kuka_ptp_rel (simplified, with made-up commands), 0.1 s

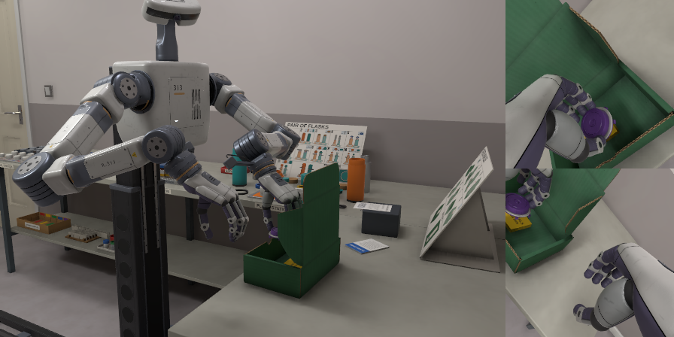R joints 14 55 -6 108 64 -69 -6, 528 -353 963, 5 2 -100, 90 43 5, 40, tips 15 19 124, 21 75 125, 4 74 125, -13 75 122, -27 76 110. L joints 61 -3 -78 80 23 -85 70, 551 -148 916, 0 1 -100, -99 12 0, 38, tips 15 -20 124, 21 -74 126, 4 -73 125, -12 -67 122, -28 -69 109. Torso joints 743. Base. Camera 1060 -1052 1280, -53 82 -20, 84 55 0

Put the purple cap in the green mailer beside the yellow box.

R: PTP_REL {A1 0.09, A2 0.05, A3 0.01, A4 0.08, A5 0.04, A6 -0.12, A7 0.09}
R: GRIP(40.4)
L: PTP_REL {A1 1.26, A2 -1.60, A3 -2.69, A4 -4.75, A5 2.26, A6 4.93, A7 -1.19}
L: GRIP(23.8)
SET_torso({t1 -0.9})
